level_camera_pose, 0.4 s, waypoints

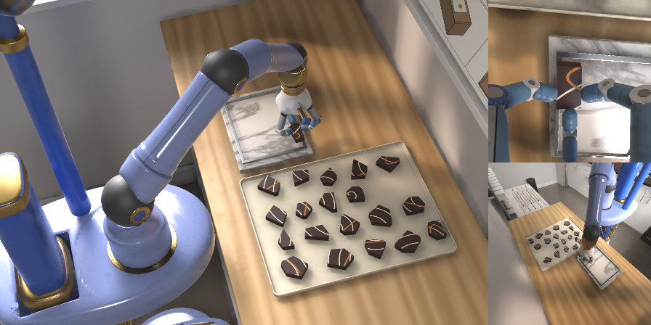R 15 1530 1376, 0 100 -1, -98 0 21, 27, tips 0 -24 132, 19 11 132, -16 10 131. Base. Camera 2428, -6 77 64, 100 8 0
R504883594500600499402500521027t500500500i500500500m500500500 B500500500

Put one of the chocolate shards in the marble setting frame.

R503883595500600500402500520012t500505497i495492495m502499499
